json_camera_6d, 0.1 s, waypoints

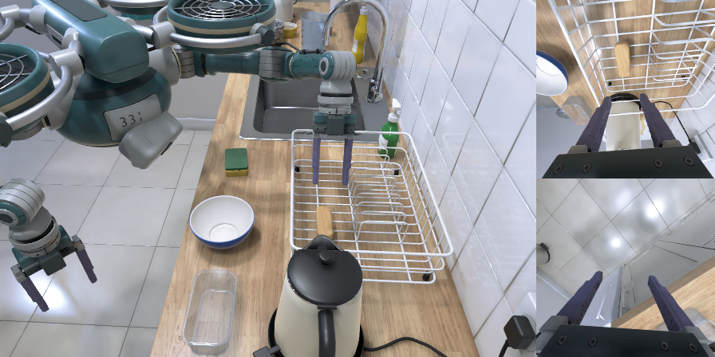R -374 209 751, 0 76 66, 74 -44 50, 80. L 131 0 847, -2 96 28, 100 3 -4, 50. Camera 742, 0 -76 -66
{"right": {"position": [-0.374, 0.209, 0.751], "rotation": [-0.668, -0.486, 0.564, 0.744, -0.439, 0.503], "gripper": 0.080}, "left": {"position": [0.131, 0.000, 0.847], "rotation": [0.046, -0.274, 0.961, 0.999, 0.029, -0.039], "gripper": 0.050}}

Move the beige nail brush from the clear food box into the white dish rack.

{"right": {"position": [-0.374, 0.209, 0.751], "rotation": [-0.668, -0.486, 0.564, 0.744, -0.439, 0.503], "gripper": 0.080}, "left": {"position": [0.131, -0.009, 0.839], "rotation": [0.045, -0.275, 0.960, 0.999, 0.030, -0.039], "gripper": 0.050}}
